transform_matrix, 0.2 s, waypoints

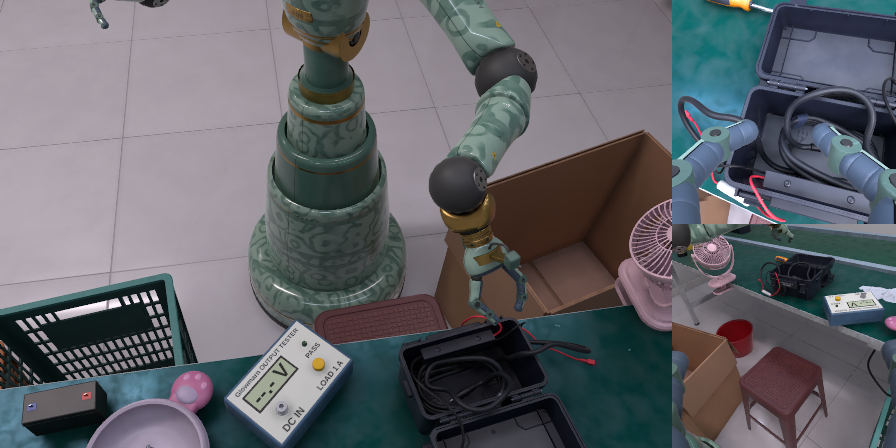R 351 -99 335, 5 97 -24, 100 -6 -3, 83, tips 0 -50 96, 0 49 97. L 389 573 197, 23 67 -71, 89 -44 -12, 24, tips 0 18 96, 0 -17 96. Camera 806 612 850, -49 -35 -80, -59 80 1
right matrix: 0.043 0.998 0.050 0.351 0.235 -0.059 0.970 -0.099 0.971 -0.030 -0.237 0.335; gripper: 0.083; thumb: 0.000 -0.050 0.096; index: 0.000 0.049 0.097
left matrix: 0.388 0.892 0.231 0.389 0.603 -0.435 0.669 0.573 0.697 -0.120 -0.707 0.197; gripper: 0.024; thumb: 0.000 0.018 0.096; index: 0.000 -0.017 0.096

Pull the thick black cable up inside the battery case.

right matrix: 0.042 0.998 0.050 0.351 0.234 -0.058 0.970 -0.099 0.971 -0.029 -0.236 0.335
left matrix: 0.389 0.891 0.233 0.389 0.602 -0.437 0.668 0.575 0.697 -0.120 -0.707 0.187; index: 0.000 -0.017 0.097
